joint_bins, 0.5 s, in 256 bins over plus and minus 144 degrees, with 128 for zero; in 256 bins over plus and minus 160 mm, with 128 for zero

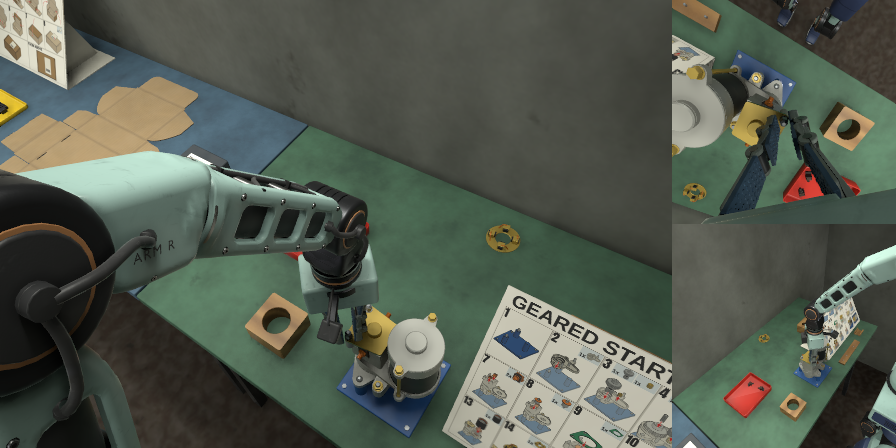R joints -29 16 -20 125 9 40 139, 398 73 1025, -1 0 -100, -70 72 0, 17. Torso joints 442. Base. Camera 163 -159 1719, 45 42 -79, 58 -81 -10

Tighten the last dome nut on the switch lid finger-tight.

133 128 133 128 125 128 103 31 128 128 128 128
